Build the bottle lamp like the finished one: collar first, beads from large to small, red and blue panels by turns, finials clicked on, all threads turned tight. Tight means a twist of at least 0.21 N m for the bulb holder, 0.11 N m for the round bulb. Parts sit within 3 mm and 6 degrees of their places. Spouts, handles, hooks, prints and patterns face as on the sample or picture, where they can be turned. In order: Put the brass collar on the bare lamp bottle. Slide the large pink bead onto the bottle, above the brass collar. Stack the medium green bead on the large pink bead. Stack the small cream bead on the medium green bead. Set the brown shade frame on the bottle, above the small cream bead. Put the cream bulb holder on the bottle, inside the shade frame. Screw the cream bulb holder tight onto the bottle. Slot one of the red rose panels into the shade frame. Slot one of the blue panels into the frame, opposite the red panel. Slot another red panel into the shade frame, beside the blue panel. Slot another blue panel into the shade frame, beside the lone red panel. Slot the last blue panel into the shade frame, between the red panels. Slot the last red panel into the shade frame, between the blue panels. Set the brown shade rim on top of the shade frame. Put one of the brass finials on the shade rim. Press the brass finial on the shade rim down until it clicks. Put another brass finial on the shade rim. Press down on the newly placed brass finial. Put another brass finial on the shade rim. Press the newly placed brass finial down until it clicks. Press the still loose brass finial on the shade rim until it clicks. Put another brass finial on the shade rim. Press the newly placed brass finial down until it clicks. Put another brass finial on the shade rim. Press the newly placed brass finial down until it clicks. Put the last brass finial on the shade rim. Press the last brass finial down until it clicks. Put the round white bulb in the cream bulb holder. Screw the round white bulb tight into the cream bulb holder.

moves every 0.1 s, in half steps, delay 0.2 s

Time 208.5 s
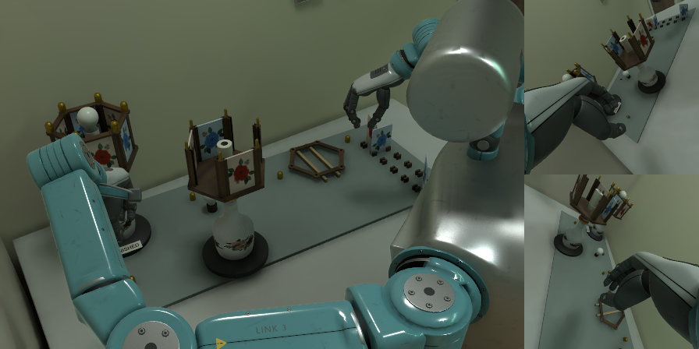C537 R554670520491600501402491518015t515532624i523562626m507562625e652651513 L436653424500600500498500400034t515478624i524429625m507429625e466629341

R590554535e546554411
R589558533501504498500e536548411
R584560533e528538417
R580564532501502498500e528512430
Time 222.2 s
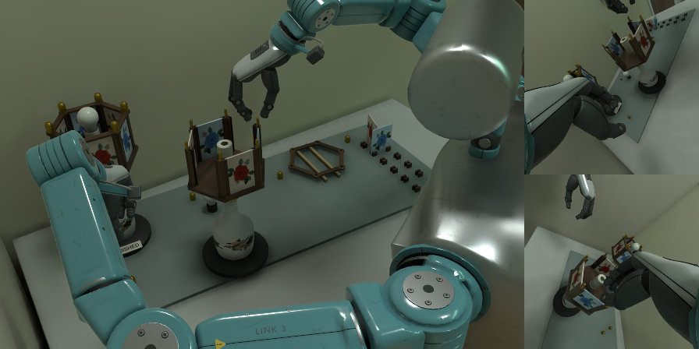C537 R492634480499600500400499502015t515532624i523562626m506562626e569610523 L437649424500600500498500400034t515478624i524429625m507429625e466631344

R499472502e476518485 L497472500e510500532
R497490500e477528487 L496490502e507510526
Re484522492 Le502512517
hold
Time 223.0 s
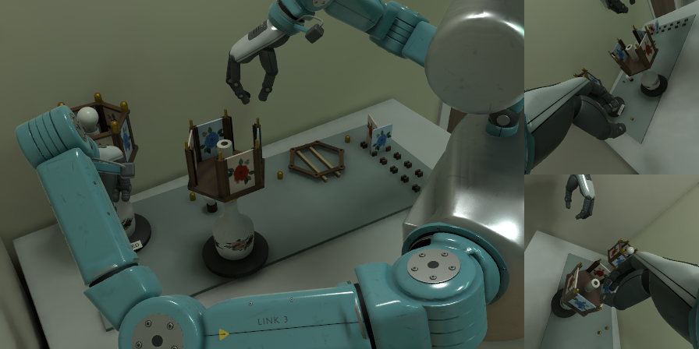C537 R491627480500600500400500502015t515532624i523562626m506562626e564616520 L436642424500600500498500400034t515478624i524429625m507429625e468632352

R502486504500502500500
R514482514500504500500
R532488534500506500500
R550504556500512503500
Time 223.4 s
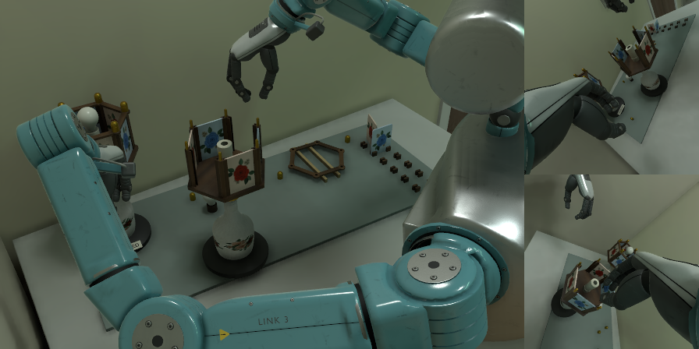C537 R493624481500600500400500504015t515532624i523562626m506562626e564615520 L436642424500600500498500400034t515478624i524429625m507429625e468632351

R561524570500518503500
R567538575500522503500
R569546577500524503500
R567548575500526503500
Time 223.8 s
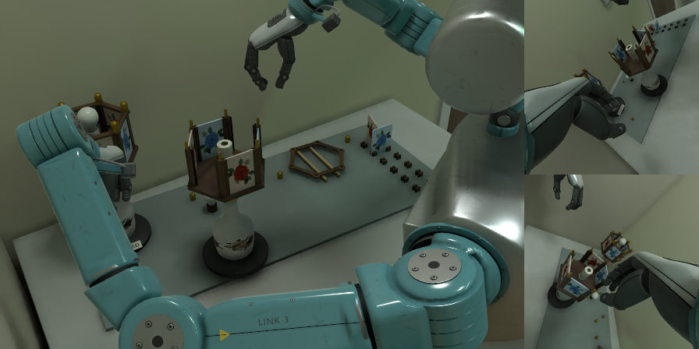C537 R503627493498600501401498513015t515532624i523562626m506562626e579620528 L436642424500600500498500400034t515478624i524429625m507429625e468632351

R567550575502524501500
R567552573502524501500
R567552573500524503500
R567554573500526503500
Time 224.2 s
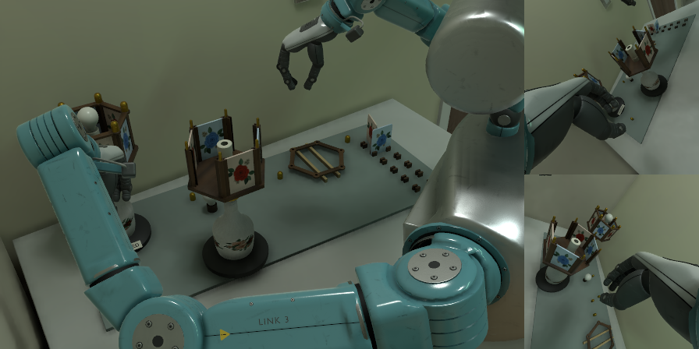C537 R517638509496600502405496531015t515532624i523562626m506562626e601626532 L436642424500600500498500400034t515478624i524429625m507429625e468632351

R566554574502526501500
R564554573503524503500
R566556571503524503500
R566556571502524504500
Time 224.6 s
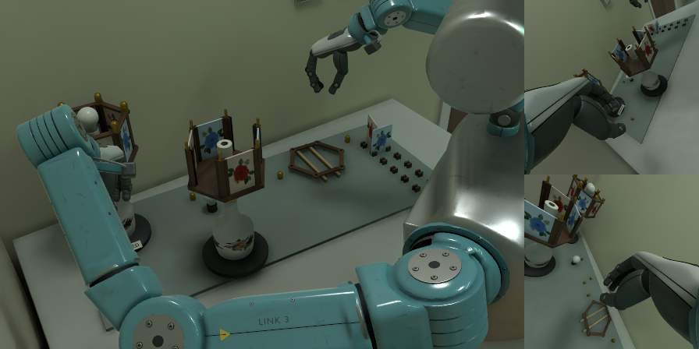C537 R533650526494600504413493549015t515532624i523562626m506562626e625626530 L436642424500600500498500400034t515478624i524429625m507429625e468632351

R564556570500524503500
R563558572502524501500
R563560572503526503500
R564560570503526503500e540478473
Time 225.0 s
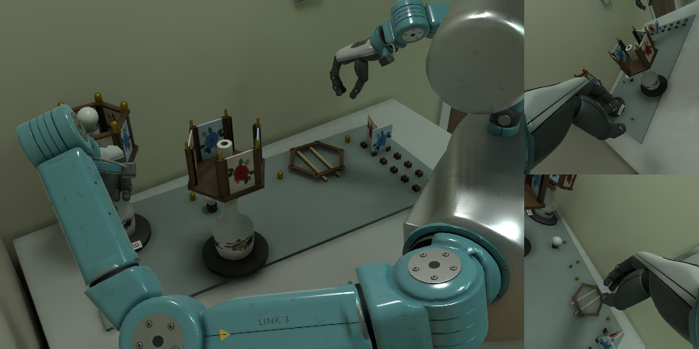C537 R545661539493600505422491562015t515532624i523562626m506562626e642619523 L436642424500600500498500400034t515478624i524429625m507429625e468632351

R564560570503524503500e535484477
R563560569503524503500e525488482
R563564569503524503500e514494489
R559566566503526503500
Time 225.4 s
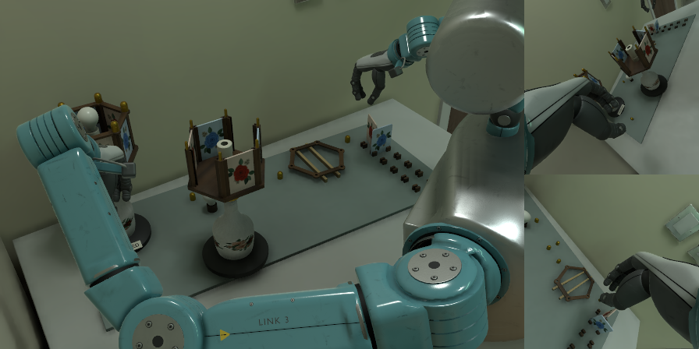C537 R560675556492599509437488576015t515532624i523562626m506562626e649615518 L436642424500600500498500400034t515478624i524429625m507429625e468632351

R556570564504526501500
R551570554503520500500
R538566542503514500500
R524552527502510501500
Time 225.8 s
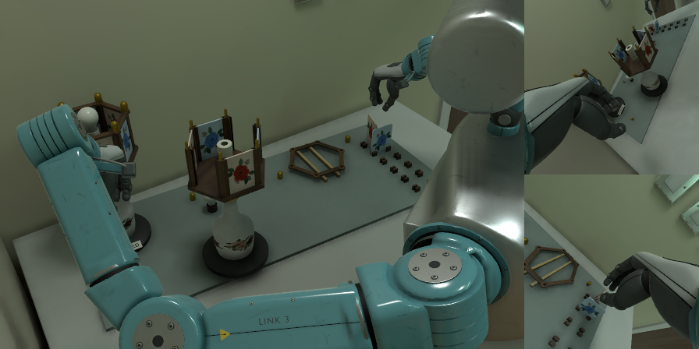C537 R571688568493599512450486585015t515532624i523562626m506562626e650616517 L436642424500600500498500400034t515478624i524429625m507429625e468632351

R511536514
R503520505
R500510500
hold
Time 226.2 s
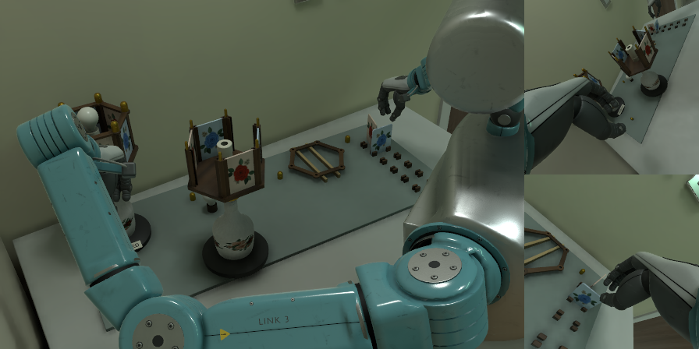C537 R575698573493599513455485588015t515532624i523562626m506562626e648618519 L436642424500600500498500400034t515478624i524429625m507429625e468632351

R500500500
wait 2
R499506502
R497514503500502500500
R497526503
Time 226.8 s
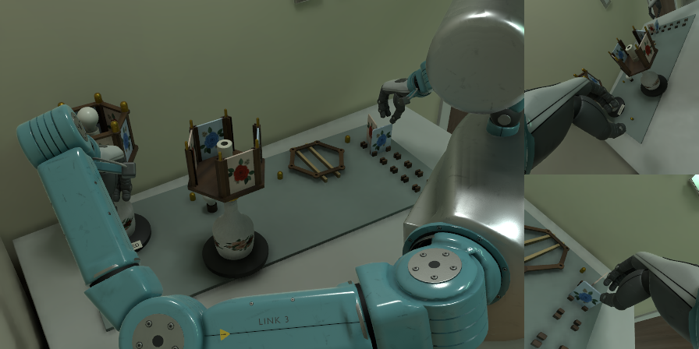C537 R575699573493599513454485588015t515532624i523562626m506562626e648618519 L436642424500600500498500400034t515478624i524429625m507429625e468632351

R500532503
R500528500
R500520500
hold
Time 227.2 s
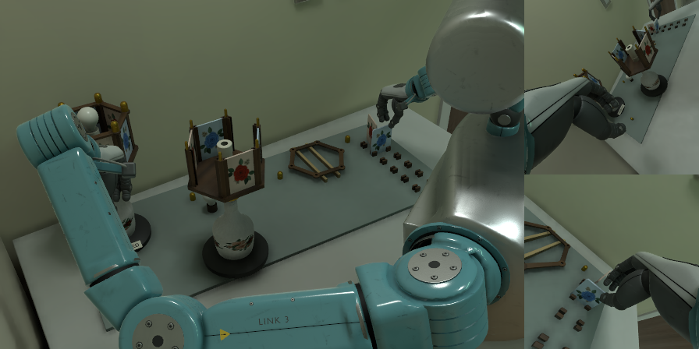C537 R575704574493599513455485588015t515532624i523562626m506562626e645621521 L436642424500600500498500400034t515478624i524429625m507429625e468632351

R500504500
R501504498
R503510497
R501512498
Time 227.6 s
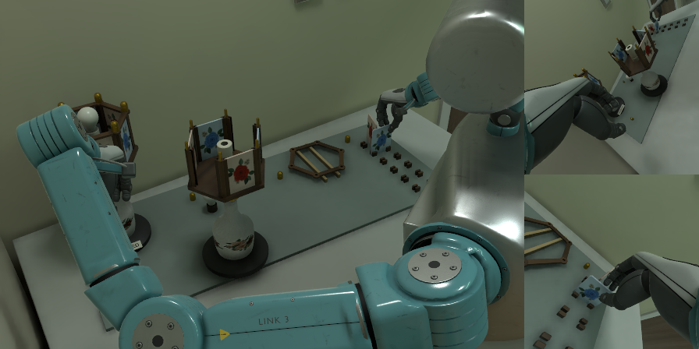C537 R575706574493599514455485588015t515532624i523562626m506562626e645621521 L436642424500600500498500400034t515478624i524429625m507429625e468632351

R500512500
R500508500
hold
hold
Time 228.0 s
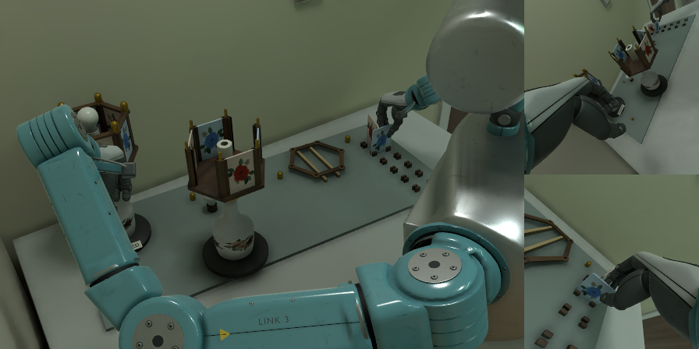C537 R575708573493599513455485588015t515532624i523562626m506562626e644622522 L436642424500600500498500400034t515478624i524429625m507429625e468632351

Rt500503500i500495499m500496499
Rt500505500i500493499m500494499
Rt500505500m500494500
Rt500504500i500495500m500495500
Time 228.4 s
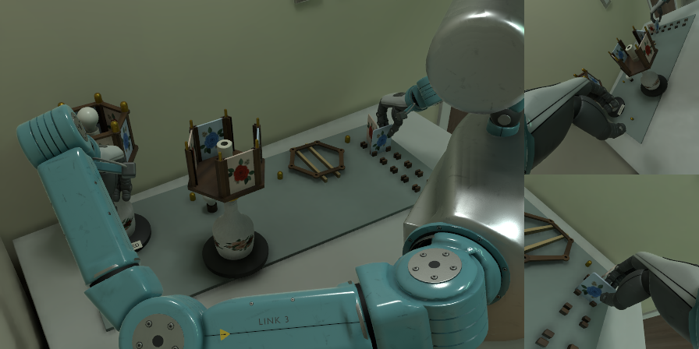C537 R575709573493599513455485588008t515534624i523558625m506558625e644622522 L436642424500600500498500400034t515478624i524429625m507429625e468632351

Rt500504500i500496500m500495500
Rt500504500i500498500m500500499
Rt500505500i500501500
Rt500503499i500497499m500497499
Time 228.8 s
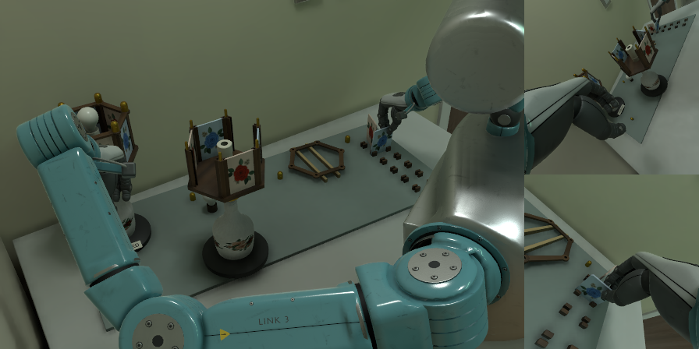C537 R575709574493599514455485588001t515539625i524554626m507554626e644622522 L436642424500600500498500400034t515478624i524429625m507429625e468632351

R500502500t500507497i499494498m499493498
Rt501510496i498492497m499491497
Rm499493497
hold
R501496498
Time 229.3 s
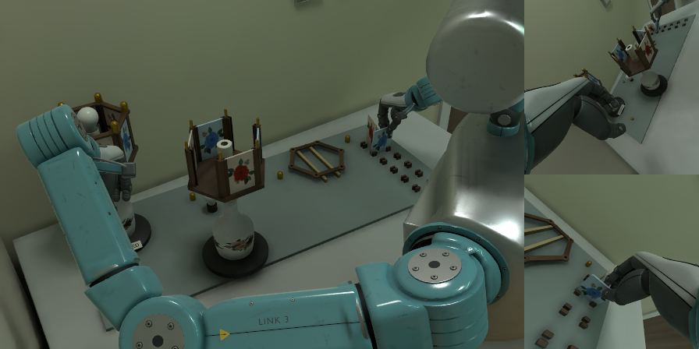C537 R575709574493599514455485588000t515540624i523553625m506553625e644622522 L436642424500600500498500400034t515478624i524429625m507429625e468632351

R501490498
R498476499
R498454499
R493440489502496501500
R481436472500490500500
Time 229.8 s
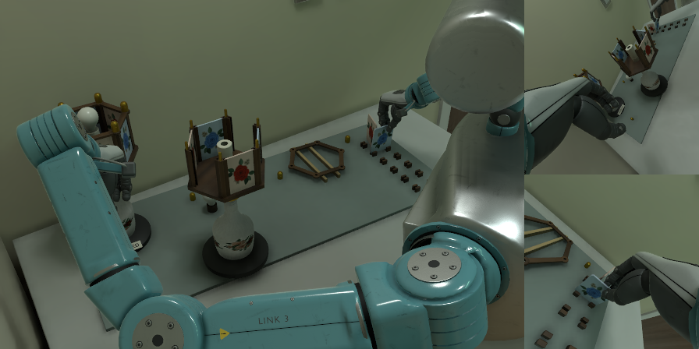C537 R575702573493599514455485588000t515540624i523553625m506553625e646620521 L436642424500600500498500400034t515478624i524429625m507429625e468632351

R468432456498482499500
R457428445498472499500
R451430440498466499500
R448434437498462499500
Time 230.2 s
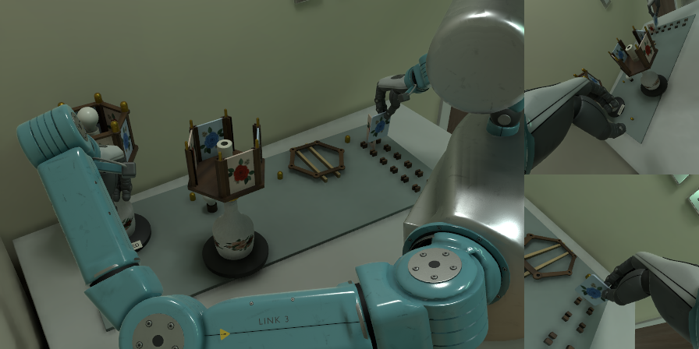C537 R568688563491599512442485580000t515540624i523553625m506553625e650615517 L436642424500600500498500400034t515478624i524429625m507429625e468632351

R448436437498462499500
R445434437498462499500e503500500
R444434439498462499500
R441436439497460500500
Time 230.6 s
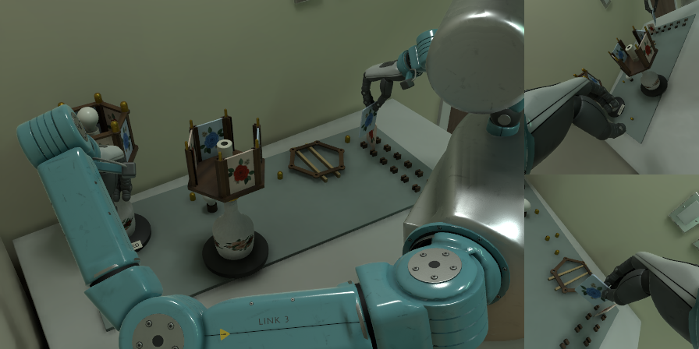C537 R558676552490599509424486564000t515540624i523553625m506553625e650613517 L436642424500600500498500400034t515478624i524429625m507429625e468632351

R441438439498460499500
R441438439498462499500
R440438441498462499500
R439438442500462500500
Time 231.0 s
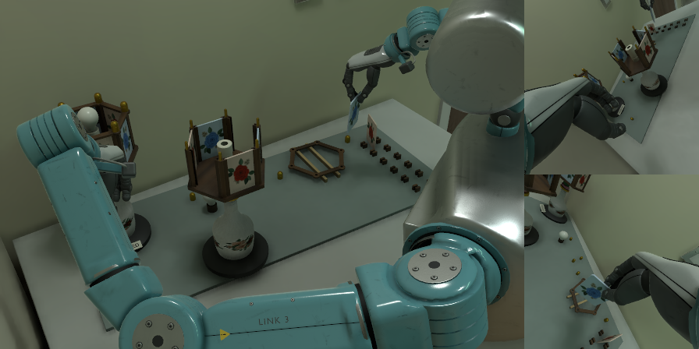C537 R546662539489599505409488540000t515540624i523553625m506553625e645616520 L436642424500600500498500400034t515478624i524429625m507429625e468632351

R437440441500462500500
R437440441498462499500
R436440440498462499500
R434442441498462499500e393522527
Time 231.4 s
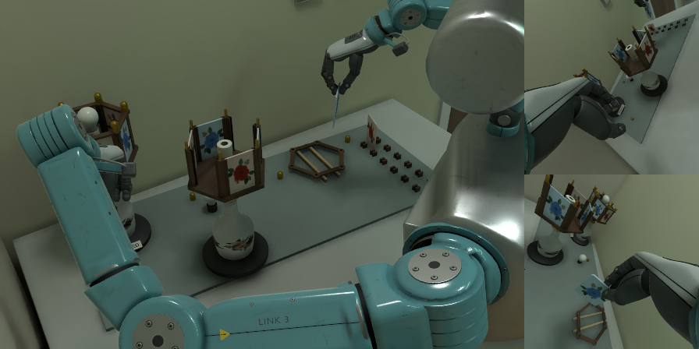C537 R532649526489599502402488514000t515540624i523553625m506553625e631624528 L436642424500600500498500400034t515478624i524429625m507429625e468632351

R433444440498462499500e387510519
R433446440501462498500e386502510
R431448439501462498500e385494502
R430450440500462500500
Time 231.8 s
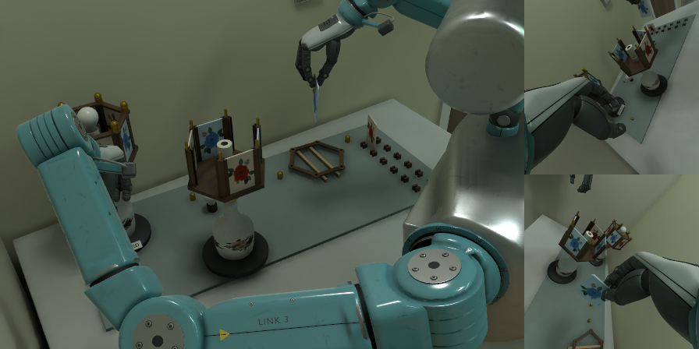C537 R518637513490599499402490486000t515540624i523553625m506553625e607627532 L436642424500600500498500400034t515478624i524429625m507429625e468632351

R428452439500462500500t501511496m500495498
R427456438500462500500
R425460437501462498500
R424462435501464498500
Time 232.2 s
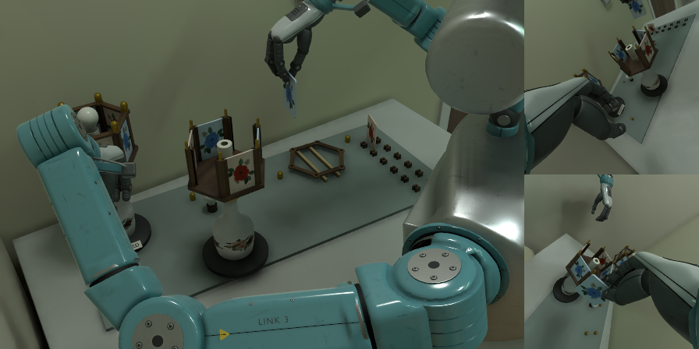C537 R503627500492600496409491459000t515540624i523553625m506553626e583624529 L436642424500600500498500400034t515478624i524429625m507429625e468632351

R424466435500464500500
R422472434500462500500
R421478436502462501500
R418484433502462501500
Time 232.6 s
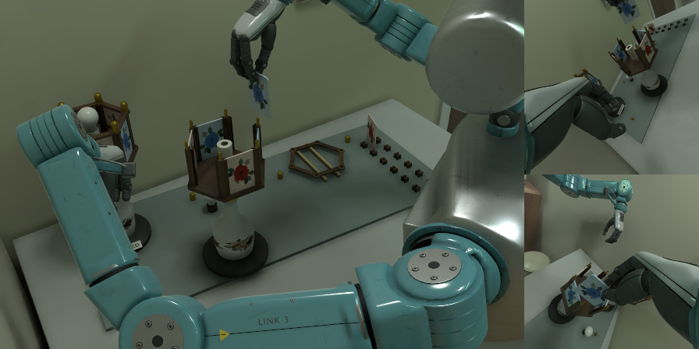C537 R487620487494600494424492435000t515540624i523553625m506553626e561617518 L436642424500600500498500400034t515478624i524429625m507429625e468632351

R422494434503466500500
R428506439501470498500t500511496i499495498
R439518451500478500500
R454528465500488503500
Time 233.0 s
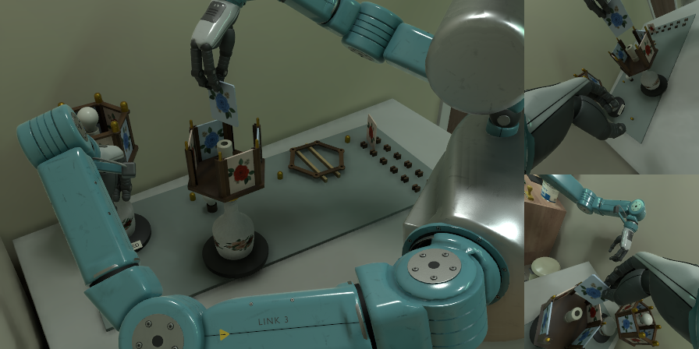C537 R471618473497600494443493418000t515540624i523553625m506553626e544608499 L436642424500600500498500400034t515478624i524429625m507429625e468632351

R471528479502496501500
R486522491
R496514499500500500500
R500508500
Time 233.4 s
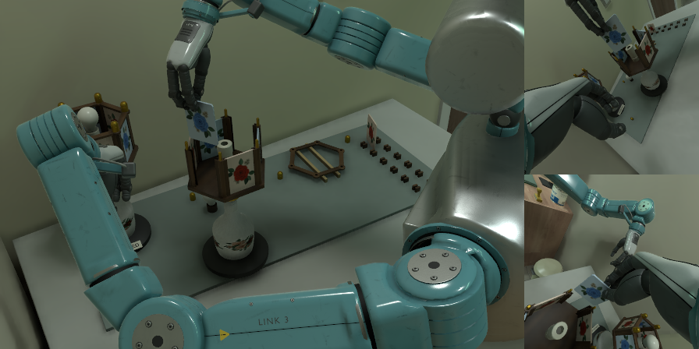C537 R464624468497600494448493415000t515540624i523553625m506553626e539607490 L436642424500600500498500400034t515478624i524429625m507429625e468632351

hold
hold
hold
hold
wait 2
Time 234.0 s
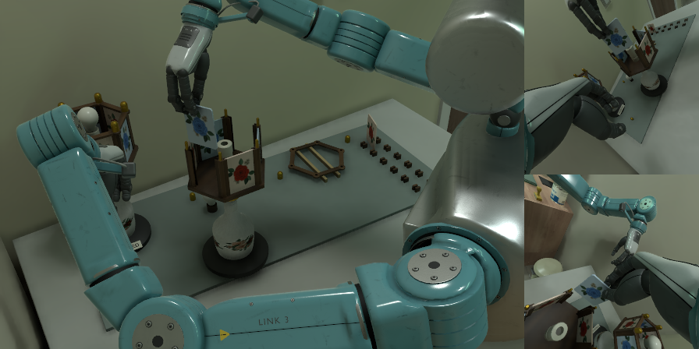C537 R464625468497600494448493415000t515540624i523553625m506553626e539608491 L436642424500600500498500400034t515478624i524429625m507429625e468632351

R499510502502498501500
R499518502500498503500
R500524500
R500524500
R500520500502500501500
R500514500
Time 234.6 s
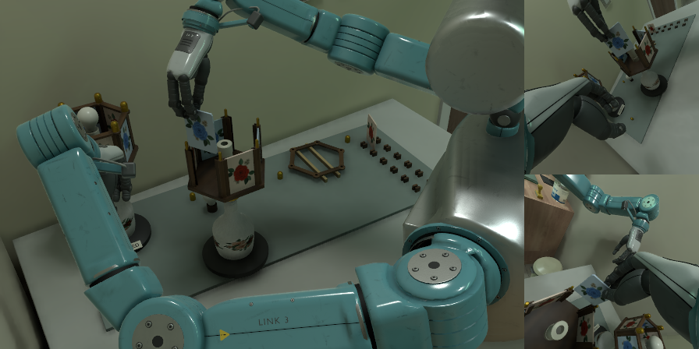C537 R464629468495600494449493414000t515540624i523553625m506553626e539612493 L436642424500600500498500400034t515478624i524429625m507429625e468632351

R500508500
hold
hold
hold
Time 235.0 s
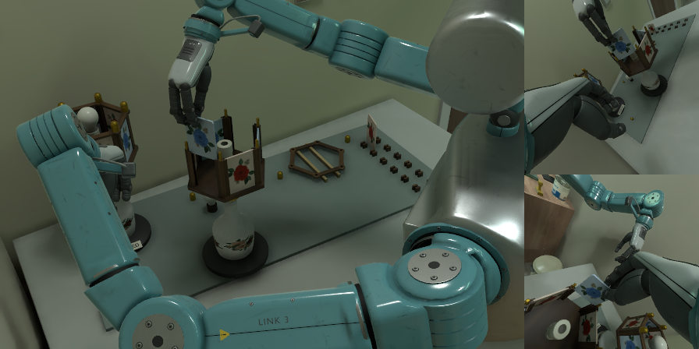C537 R464631468495600495449493414000t515540624i523553625m506553626e540614494 L436642424500600500498500400034t515478624i524429625m507429625e468632351

R500508500e503500505
R500518500
R503526500
R503534500
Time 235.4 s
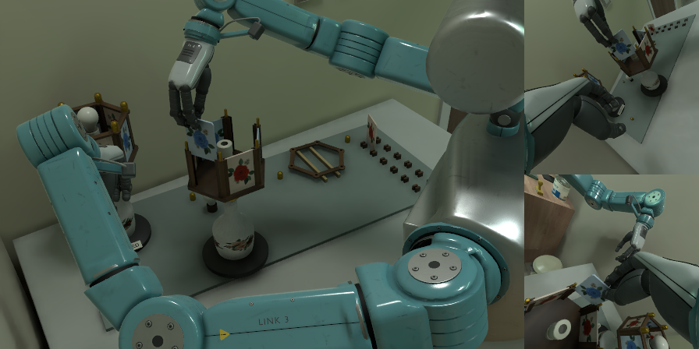C537 R464633468495600495449493414000t515540624i523553625m506553626e540615495 L436642424500600500498500400034t515478624i524429625m507429625e468632351

R500544500500500503500
R500550500
R500552500
R500550500
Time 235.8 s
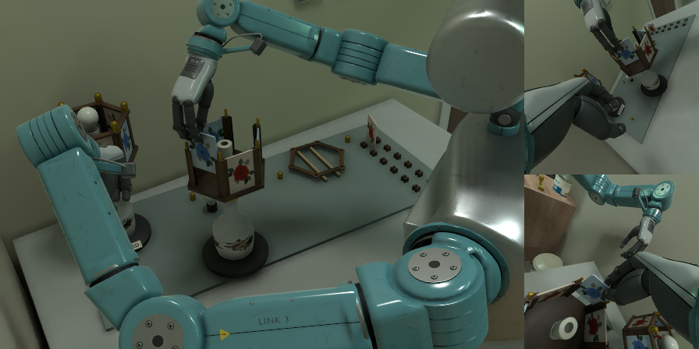C537 R464643468494600495449493414000t515540624i523553625m506553626e542622498 L436642424500600500498500400034t515478624i524429625m507429625e468632351

R500542500
R500528500
R500514500
hold
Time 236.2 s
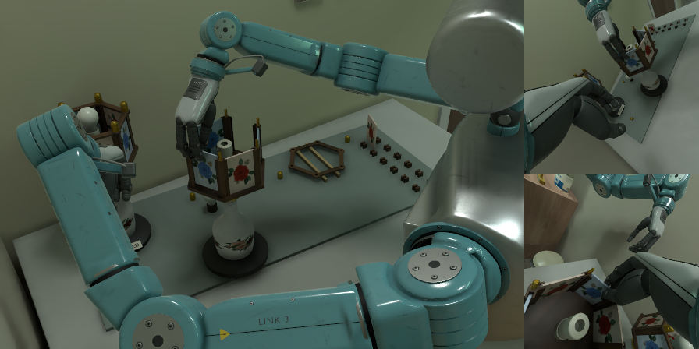C537 R464650468494600495449493414000t515540624i523553625m506553626e543627499 L436642424500600500498500400034t515478624i524429625m507429625e468632351

hold
hold
Rt501506498i500498499m500497498
R500500500t500499500i500499500m500499500
Ri500501500m500501500
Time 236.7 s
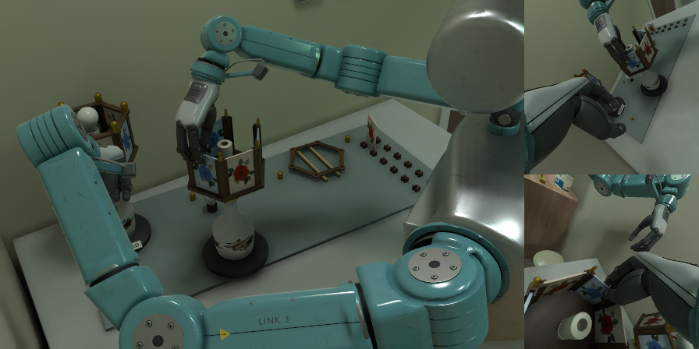C537 R464651468494600495449493414000t515539624i524554625m506553626e543628499 L436642424500600500498500400034t515478624i524429625m507429625e468632351

Rt500499500i500502500m500502500
Rt500499500i500503500m500503500
Rt500498500i500503500m500503500
Rt500494500i500506500m500507500
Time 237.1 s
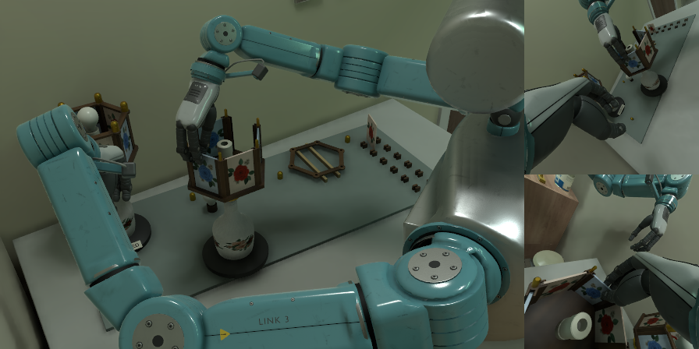C537 R464651468494600495449493414004t515537624i524556625m507556626e543628499 L436642424500600500498500400034t515478624i524429625m507429625e468632351

Rt500495500
hold
Rm500501500
hold
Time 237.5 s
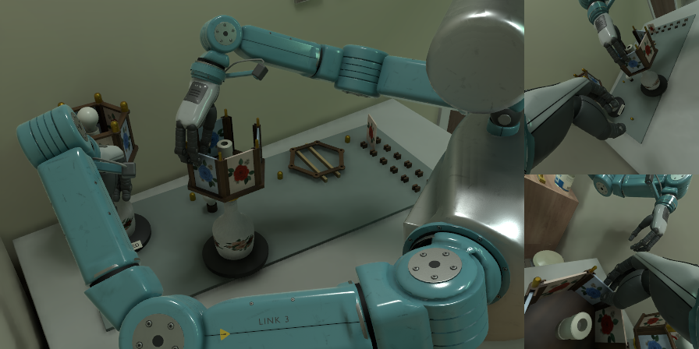C537 R464651468494600495449493414014t515532624i524561625m507562626e543628499 L436642424500600500498500400034t515478624i524429625m507429625e468632351

hold
R500490500
R500478500
R502456504500502500500
R505440509500506500500
